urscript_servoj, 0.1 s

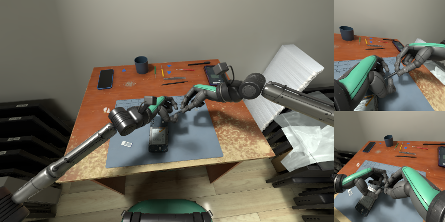R joints 59 60 -66 115 79 -42 53, 462 -62 862, -29 65 -70, 96 21 -20, 0, tips 16 36 125, 21 47 122, 4 52 123, -9 33 67, -19 34 62. L joints 24 34 -44 118 28 -41 73, 459 -42 833, 0 -80 -60, -100 0 0, 11, tips 17 -28 106, 18 -65 108, 7 -44 73, -10 -41 64, -21 -40 58. Torso joints 217. Base. Head 0 44. Camera 148 0 1258, 60 0 -80, 0 -100 0
servoj([1.0344, 1.0460, -1.1524, 2.0100, 1.3857, -0.7292, 0.9304]) # right
rq_move(255) # right
set_thumb([0.016, 0.036, 0.125]) # right
set_index([0.021, 0.047, 0.122]) # right
set_middle([0.004, 0.052, 0.123]) # right
set_ring([-0.009, 0.033, 0.067]) # right
set_little([-0.019, 0.034, 0.062]) # right
servoj([0.4132, 0.5966, -0.7630, 2.0636, 0.4937, -0.7184, 1.2821]) # left
rq_move(225) # left
set_thumb([0.017, -0.028, 0.106]) # left
set_index([0.018, -0.065, 0.108]) # left
set_middle([0.007, -0.044, 0.073]) # left
set_ring([-0.010, -0.041, 0.064]) # left
set_little([-0.021, -0.040, 0.058]) # left
set_torso([0.217])
set_base([0.000, 0.000, 0.0000])
set_head([0.0025, 0.7664])

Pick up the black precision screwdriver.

set_thumb([0.015, 0.041, 0.123]) # right
set_index([0.021, 0.046, 0.121]) # right
set_middle([0.004, 0.050, 0.122]) # right
set_ring([-0.009, 0.032, 0.068]) # right
set_little([-0.019, 0.033, 0.063]) # right
set_middle([0.007, -0.044, 0.074]) # left
set_ring([-0.010, -0.041, 0.065]) # left
set_little([-0.021, -0.039, 0.059]) # left
set_base([0.000, 0.000, 0.0003])
set_head([0.0038, 0.7662])
